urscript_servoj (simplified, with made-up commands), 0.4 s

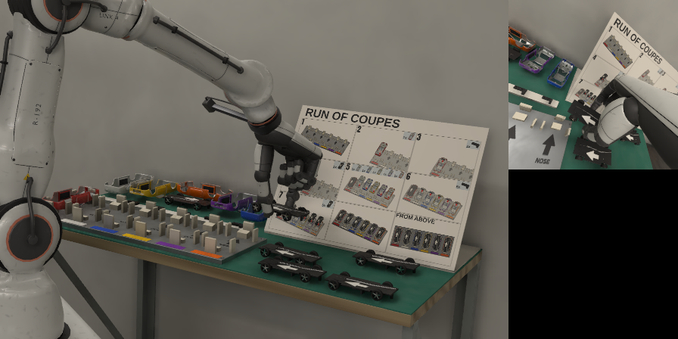R joints -7 3 112 4 32 -26, 629 118 77, 1 1 -100, 96 28 1, 26, tips 21 34 176, 22 99 178, 9 64 90, -14 60 80, -31 59 73. Torso joints 346. Base. Camera -260 -1224 497, 51 83 -21, 86 -51 5
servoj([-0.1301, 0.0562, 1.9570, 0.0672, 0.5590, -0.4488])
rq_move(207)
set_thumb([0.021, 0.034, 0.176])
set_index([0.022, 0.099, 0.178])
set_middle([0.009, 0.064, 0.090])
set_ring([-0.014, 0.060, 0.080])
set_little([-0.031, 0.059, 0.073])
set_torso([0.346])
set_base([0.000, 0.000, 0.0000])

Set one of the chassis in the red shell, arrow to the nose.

servoj([-0.3453, -0.0275, 2.0454, -0.4721, 0.5879, 0.3389])
rq_move(235)
set_thumb([0.022, 0.049, 0.174])
set_index([0.023, 0.086, 0.175])
set_middle([0.009, 0.063, 0.090])
set_little([-0.030, 0.059, 0.073])
